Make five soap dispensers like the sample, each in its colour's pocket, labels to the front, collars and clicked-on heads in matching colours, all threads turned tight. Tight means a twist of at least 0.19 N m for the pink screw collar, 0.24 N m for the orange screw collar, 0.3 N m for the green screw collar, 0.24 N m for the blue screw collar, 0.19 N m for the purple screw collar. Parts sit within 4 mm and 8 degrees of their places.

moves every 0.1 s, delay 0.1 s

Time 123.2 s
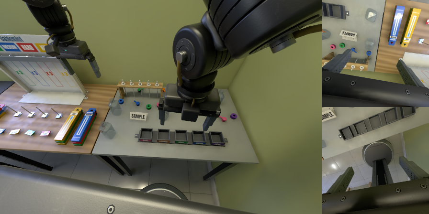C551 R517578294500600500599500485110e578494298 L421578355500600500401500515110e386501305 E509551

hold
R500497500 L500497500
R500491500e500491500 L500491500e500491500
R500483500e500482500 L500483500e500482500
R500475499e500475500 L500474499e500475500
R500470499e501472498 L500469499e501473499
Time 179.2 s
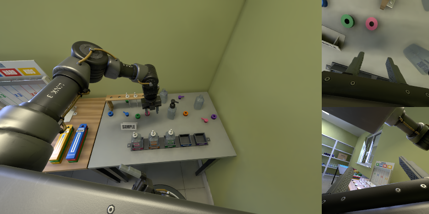C551 R460614263418450527552453571110e560643198 L485660367500600500597500525054e442555339 E509551

L476529535501493500500
L484519524501495500500
L493509512
hold
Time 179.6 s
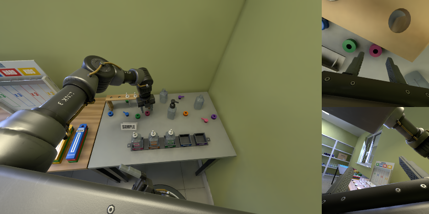C551 R460614263418450527552453571110e560643197 L476670379500600500594500533054e444566338 E509551

hold
L501500500
hold
L500506500
L500517500
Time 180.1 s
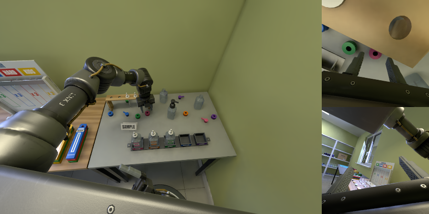C551 R460614263418450527552453571110e560643198 L476671380500600500594500533054e445567338 E509551

L501525499e509525494
L501525500e509528493
L500517500500499500476e506521495
hold
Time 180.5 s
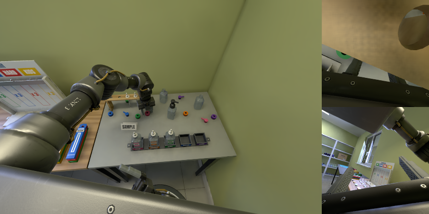C551 R460614263418450527552453571110e560643198 L476678380500600500594500533054e447574336 E509551

L500502500
hold
hold
hold
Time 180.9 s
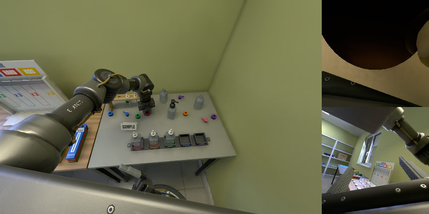C551 R460614263418450527552453571110e560643198 L476680380500600500594500534034e448577336 E509551

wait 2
L500489500
L500476499
L500454499500499500500
L499439496500497500500
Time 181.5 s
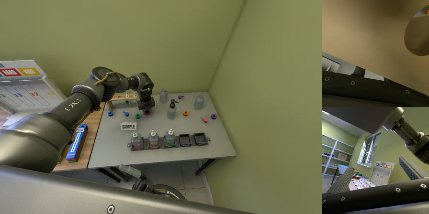C551 R460614263418450527552453571110e560643197 L476677380500600500594500534034e446573336 E509551

L499434492500492500500
L498438485500485500500
L496447476499475500500
Re500499500 L494454470499467500500e469468498
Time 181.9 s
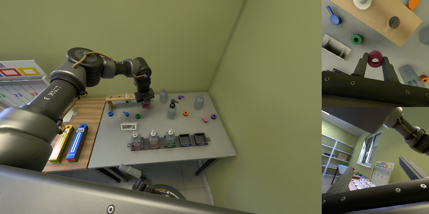C551 R460614263418450527552453571110e560643198 L476654377500600501590500543034e435557339 E509551

L493464463499460500500e470469497
L492472456499454500500e472472495
Re500501500 L492483449499447500500e472486495
L491489444499442500500e471498495
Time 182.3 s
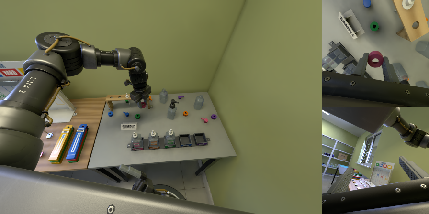C551 R460614263418450527552453571110e560643198 L473639364500600501561499580034e424546338 E509551

L490494443499440500500e475505495
Re500500500 L490498443499439500500e481502496
L491500444499440500500e488497497
L492498444499440500500e496487498
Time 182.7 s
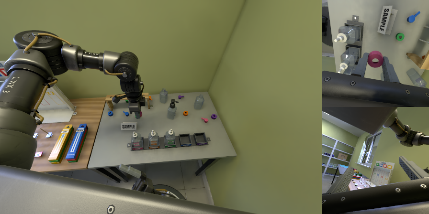C551 R460613263418450527552453571110e560643198 L470636344500600501490499599034e414545336 E509551

L492501448499446500500e500488499
L493500459499457500500e500492500
L495500473499471500500e502499500
L498500487
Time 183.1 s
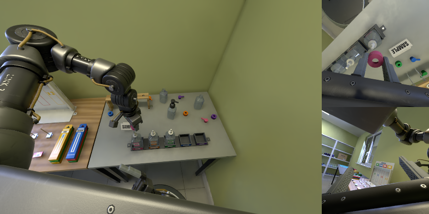C551 R460614263418450527552453571110e560643198 L467636325500600501429499570034e413542336 E509551

L500501496499495500500
hold
L500500500
hold
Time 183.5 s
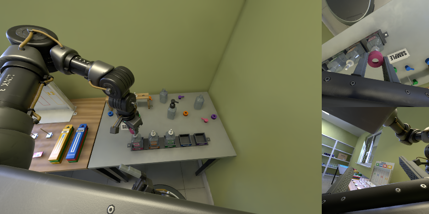C551 R460614263418450527552453571110e560643198 L466636321500600500420500560034e413542336 E509551

L500506500
L500514500
L500521500
L500523500
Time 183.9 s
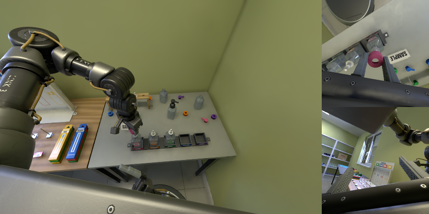C551 R460614263418450527552453571110e560643198 L466638322500600500420500560034e413544336 E509551

L500521500
L500518499
L500514500
L501509500
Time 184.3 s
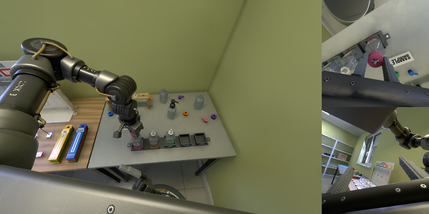C551 R460614263418450527552453571110e560643198 L466646321500600500420500560034e414551336 E509551

L501505500
hold
hold
L500501500500518500500e501497501
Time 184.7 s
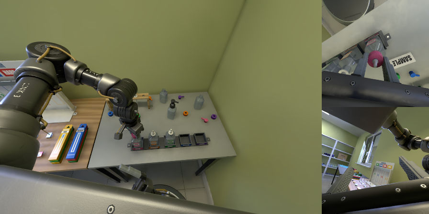C551 R460614263418450527552453571110e560643198 L466648322500600500420500560034e414553337 E509551

L500501500500537500500
L500501500500554500500
L500501500500560500500e502498501
L500501500500562500500
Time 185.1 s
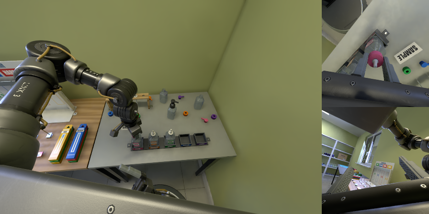C551 R460614263418450527552453571110e560643198 L466649322500600500449500586034e415552337 E509551

L500501500500563500500
Re500501500 L500501500500563500500e502497500
L500501500500563500500
L500501500500563500500
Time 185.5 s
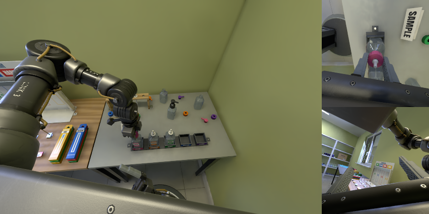C551 R460614263418450527552453571110e560643198 L466649322500600500527500596034e415552337 E509551

L500501500500563500500
L500501500500564500500e504497501
Re500500500 L500501500500563500500
L500501500500563500500
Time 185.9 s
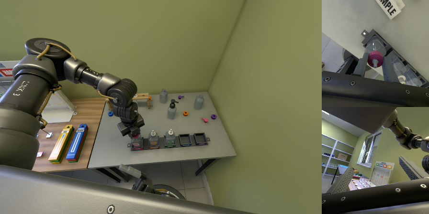C551 R460614263418450527552453571110e560643198 L466649322500600500588500547034e415551337 E509551

L500501500500562500500
L500501500500563500500e503498500
Re500499500 L500501500500563500500
L500501500500564500500
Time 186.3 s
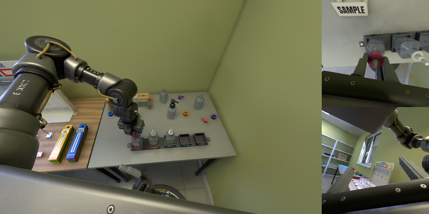C551 R460613263418450527552453571110e560643198 L466648322500600500595500468034e416549337 E509551

L501501500500563500500
L501501500500564500500
L501501500500564500500e503498500
Re500500500 L501501500500563500500
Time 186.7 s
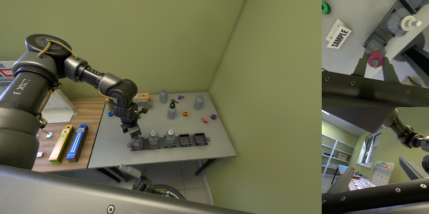C551 R460614263418450527552453571110e560643198 L466649322500600500541500409034e417549337 E509551

L501501500500563500500
L501501500500562500500
L500501500499563500500
L500501500499563500500e502497500
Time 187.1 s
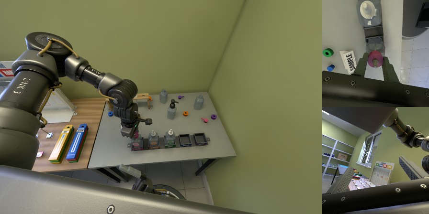C551 R460614263418450527552453571110e560643198 L466649322500600500462500408034e418548337 E509551

L500501499499562500500
L501501499500559500500
L500501499500552500500
L500501499499534500500
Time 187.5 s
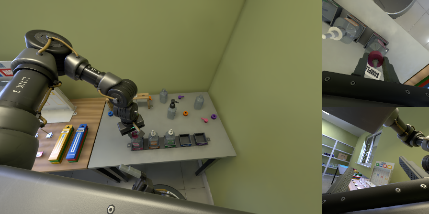C551 R460614263418450527552453571110e560643198 L466649322500600500407500462034e418546337 E509551

hold
hold
hold
L500500500500500500500
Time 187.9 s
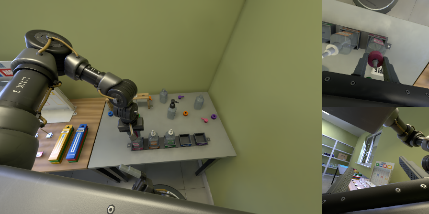C551 R460614263418450527552453571110e560643198 L466649322500600500400500492034e418546337 E509551

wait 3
L500500500500500500510
L500500500500500500508
hold
hold
L500500500500498500500
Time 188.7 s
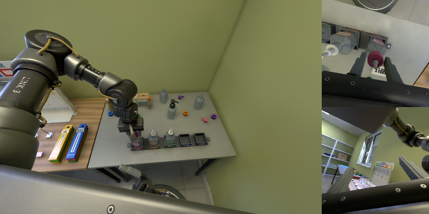C551 R460614263418450527552453571110e560643198 L466649322500600500400500492042e418546337 E509551

L500500500500485500500
L500500499500467500500
L500500499500450500500
L500500500500440500500e498502500
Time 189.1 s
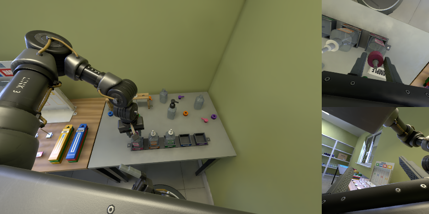C551 R460614263418450527552453571110e560643198 L466649322500600500403500474042e418547337 E509551

L500500500500437500500
L501500500500436500500
L501501499500436500500e499503500
L500500500500436500500
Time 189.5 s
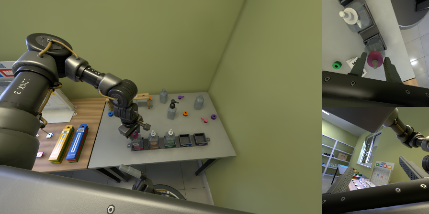C551 R460614263418450527552453571110e560643198 L466650321500600500451500413042e417549337 E509551

L500500500500435500500
L500500500501435500500
Re500501500 L500500500501436500500e499502500
L500500500500436500500
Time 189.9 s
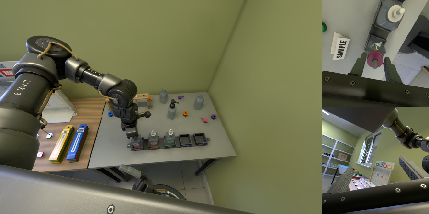C551 R460614263418450527552453571110e560643198 L466650322500600500532500405042e416550337 E509551

L500500500500437500500
Re500501500 L500500500500435500500e499503500
L500500500500435500500
L500500500500436500500
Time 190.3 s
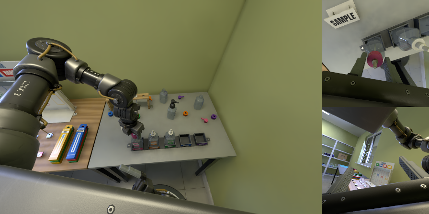C551 R460614263418450527552453571110e560643198 L466650321500600500591500460042e416551337 E509551

L500500500500435500500e500503500
L500500500500435500500
L500500500500435500500
L500500499500435500500e500503500
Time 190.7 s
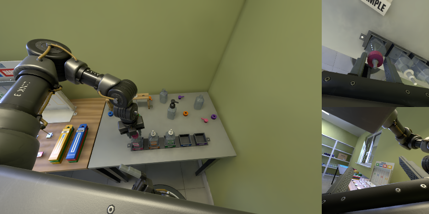C551 R460614263418450527552453571110e560643198 L466650322500600500587500550042e415552337 E509551

L500500500500436500500
L500500500500436500500
L500500500500436500500e500502500
L500500499500436500500
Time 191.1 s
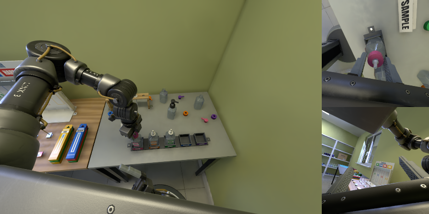C551 R460614263418450527552453571110e560643198 L466649322500600500531500595042e414553337 E509551

L500499500500436500500
L500499500500436500500
L500500500500445500500
L501500500500457500489e500499501
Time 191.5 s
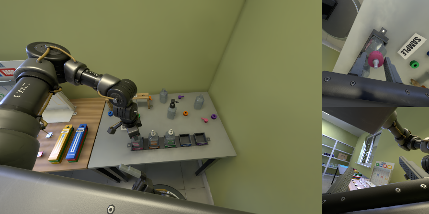C551 R460613263418450527552453571110e560643198 L466649322500600500451500587042e414554337 E509551

L500500500500474500500
L500500500
hold
L500500500500501500500
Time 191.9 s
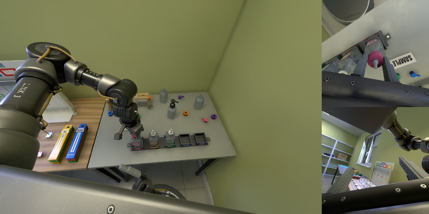C551 R460613263418450527552453571110e560643198 L466649321500600500420500561035e414554337 E509551

L500500500500515500495
L500500500499532500500
L500500500499549500500
L500500500500558500500
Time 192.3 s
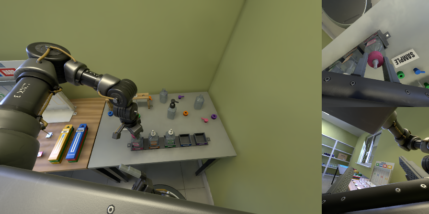C551 R460613263418450527552453571110e560643198 L466649322500600500432500573035e414554337 E509551

L500500499500562500500e503496501
L501500499500563500500
L501500499500563500500
L501500499500564500500e502496501
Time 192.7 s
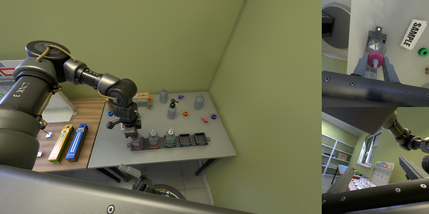C551 R460613263418450527552453571110e560643198 L466649322500600500502500600034e415552337 E509551

L500500499500563500500
L500500499500563500500
L500500499500563500500
Re500500500 L500500500500564500500e501496500
